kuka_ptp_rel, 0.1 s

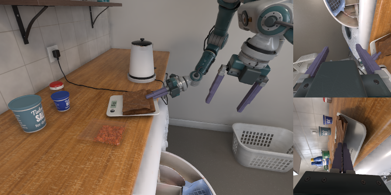R joints -33 22 -12 90 -96 -35 38, 279 -330 963, 88 -34 -33, -31 12 -94, 2. L joints 51 20 -72 116 60 -93 127, 240 -12 1082, -2 -24 -97, 66 -73 17, 80. Torso joints 772. Camera 659 188 1322, -50 -71 -49, -82 57 2

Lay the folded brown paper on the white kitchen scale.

R: PTP_REL {A1 -0.83, A2 -0.01, A3 1.97, A4 3.58, A5 10.80, A6 1.80, A7 -10.91}
R: GRIP(34.9)
